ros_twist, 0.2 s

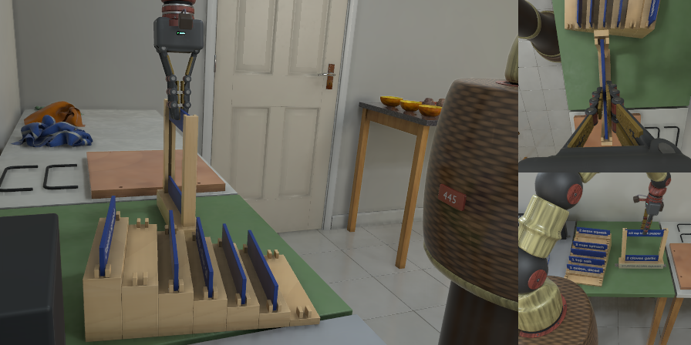R 603 -358 1051, -2 13 -99, 100 7 -1, 4. Camera 732 587 1207, -30 -91 -28, -95 29 7

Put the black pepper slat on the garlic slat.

twist: {linear: {x: -0.001, y: -0.002, z: -0.180}, angular: {x: 0.00, y: 0.00, z: 0.00}}
gripper: {position: 0.000}
